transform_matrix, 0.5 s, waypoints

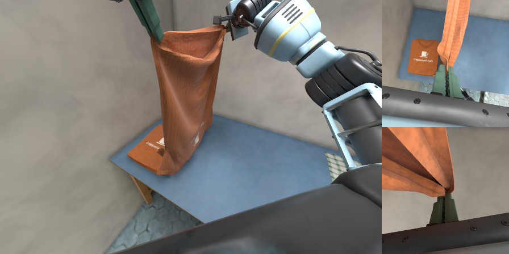R 732 -353 1425, 95 -16 -28, 32 29 90, 2. L 429 -32 1433, 44 -33 -84, -72 -68 -11, 4. Base. Head -14 40. Camera 90 -21 1454, 74 -19 -64, -25 -97 0
right matrix: 0.067 0.315 0.947 0.732 0.943 0.289 -0.163 -0.353 -0.325 0.904 -0.278 1.425; gripper: 0.002
left matrix: 0.536 -0.722 0.438 0.429 -0.653 -0.683 -0.328 -0.032 0.535 -0.110 -0.837 1.433; gripper: 0.004
base: 0.000 0.000 0.000
head: -0.249 0.701

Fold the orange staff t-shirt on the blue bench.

right matrix: 0.042 0.373 0.927 0.710 0.924 0.339 -0.179 -0.372 -0.381 0.864 -0.330 1.369; gripper: 0.000
left matrix: 0.532 -0.712 0.459 0.408 -0.694 -0.677 -0.246 -0.052 0.485 -0.187 -0.854 1.377; gripper: 0.007
